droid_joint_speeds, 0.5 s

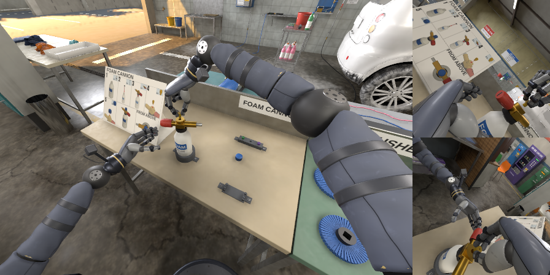R joints 96 -2 -81 50 114 -73 -44, 576 139 1043, 0 0 -100, -9 100 0, 5, tips 16 37 124, 24 56 125, 6 57 125, -10 43 56, -22 41 51. L joints -7 41 -1 112 99 -17 33, 533 237 946, 40 -92 -1, -92 -40 0, 88, tips 15 5 124, 21 -98 126, 4 -99 125, -12 -99 122, -27 -99 105. Torso joints 648. Base. Head 5 45. Camera 132 6 1362, 71 6 -70, 8 -100 0

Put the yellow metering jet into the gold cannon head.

[-0.04, 0.05, 0.01, 0.09, -0.02, 0.06, 0.01, 1.00, 0.000, 0.000, 0.000, 0.000, 0.000, 0.000, 0.000, 0.000, 0.000, 0.000, 0.000, 0.000, 0.000, 0.000, 0.000, 0.00, 0.00, 0.00, 0.00, 0.00, 0.00, 0.00, 0.08, 0.000, 0.000, 0.000, 0.000, 0.000, 0.000, 0.000, 0.000, 0.000, 0.000, 0.000, 0.000, 0.000, 0.000, 0.000, 0.000, 0.000, 0.000, 0.000, 0.00, 0.00]
